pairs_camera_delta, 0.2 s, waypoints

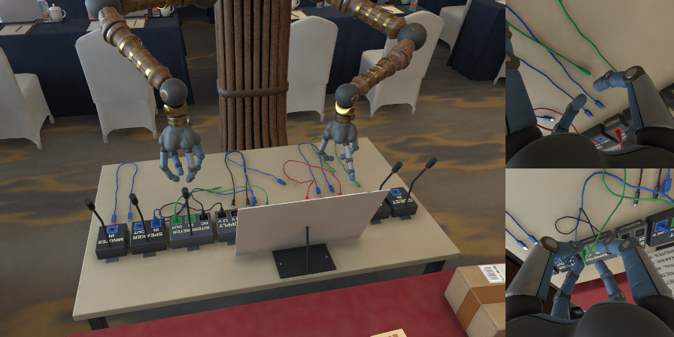R -229 19 1294, 3 88 46, 58 36 -73, 38, tips 0 -29 179, 29 0 179, 0 29 179, -29 0 179. L 337 -36 1547, 0 80 60, 98 -13 17, 24, tips 0 22 163, 146 0 157, 0 -22 163, -146 0 157. Base. Camera 965, 0 -80 -60

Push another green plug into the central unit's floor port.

R: position x=+20 y=-42 z=+30 rotation rx=+1.3 ry=-9.1 rz=-15.2 grip=+1 thumb thumb_x=+0 thumb_y=-1 thumb_z=+0 index index_x=+1 index_y=+0 index_z=+0 middle middle_x=+0 middle_y=+1 middle_z=+0 ring ring_x=-1 ring_y=+0 ring_z=+0 | L: position x=+0 y=+0 z=+0 rotation rx=+0.1 ry=-0.2 rz=+0.0 grip=+1 thumb thumb_x=+0 thumb_y=+0 thumb_z=+0 index index_x=+0 index_y=+0 index_z=+0 middle middle_x=+0 middle_y=+0 middle_z=+0 ring ring_x=+0 ring_y=+0 ring_z=+0 | base forward=+0 left=+0 turn_left=+0.0
